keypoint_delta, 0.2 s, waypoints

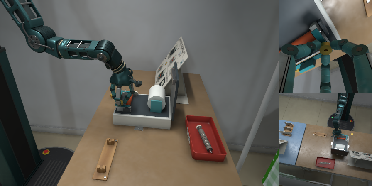R -74 465 731, -6 100 -2, -92 -6 -38, 22, tips 0 -19 152, 17 10 152, -16 9 152. Base. Camera 1353, 1 50 87, 100 -2 0

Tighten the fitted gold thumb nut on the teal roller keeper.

R498498503496501508508500475t500498500i502501500m500501500 B500500500
